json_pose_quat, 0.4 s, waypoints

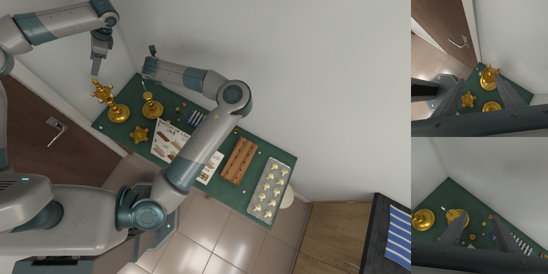R 687 -205 417, 49 2 -87, 4 -100 0, 60. L 641 63 538, -11 49 -87, 97 23 0, 71. Base. Camera 86 -356 1227, 34 -8 -94, 1 -100 9
{"right": {"position": [0.687, -0.205, 0.417], "rotation": [0.004, -0.967, -0.017, -0.255], "gripper": 0.060}, "left": {"position": [0.641, 0.063, 0.538], "rotation": [0.202, -0.600, -0.757, -0.161], "gripper": 0.071}, "base": [0.000, 0.000, 0.000]}

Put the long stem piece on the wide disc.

{"right": {"position": [0.687, -0.205, 0.418], "rotation": [0.006, -0.966, -0.017, -0.256]}, "left": {"rotation": [0.203, -0.600, -0.757, -0.163]}, "base": [0.011, 0.010, 0.069]}
